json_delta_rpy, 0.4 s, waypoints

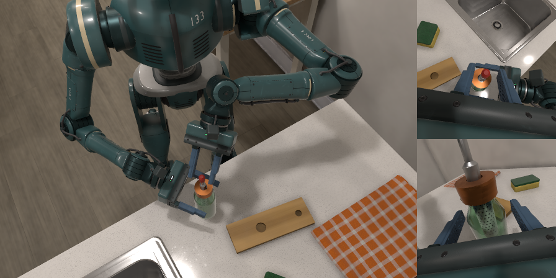R 472 -1 96, 56 81 -18, 82 -57 0, 82. L 463 -9 216, 58 -38 -72, -54 -84 1, 40. Base. Camera 867 -47 1041, -52 8 -85, 22 98 -4

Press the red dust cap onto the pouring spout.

{"right": {"position": {"x": -21.2, "y": -29.8, "z": 7.5}, "rotation": {"roll": 0.1, "pitch": -0.1, "yaw": -0.5}}, "left": {"position": {"x": -11.5, "y": 7.8, "z": 27.8}, "rotation": {"roll": 0.1, "pitch": 0.0, "yaw": 0.4}}, "base": {"forward": -0.3, "left": 0.3, "turn_left": 0.0}}
